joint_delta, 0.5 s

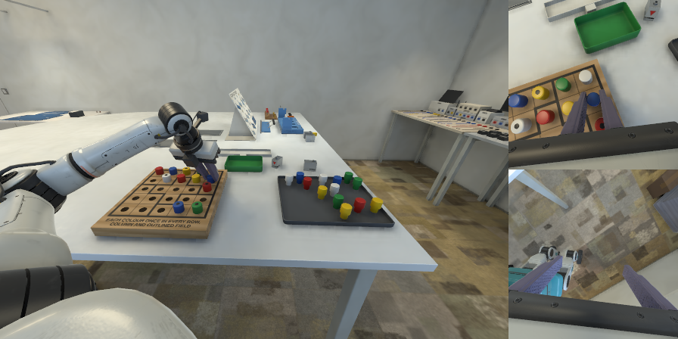R joints 2 139 25 95 -36 104 -158, 328 -339 275, 0 0 -100, 0 -100 0, 128. L joints 143 98 -123 110 -110 88 41, 432 569 54, 43 25 -86, 51 -86 0, 26. Torso joints 379. Base. Head 45 28. Camera 135 64 377, 63 62 -46, 70 -71 0

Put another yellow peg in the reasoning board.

L503493512496508512498512
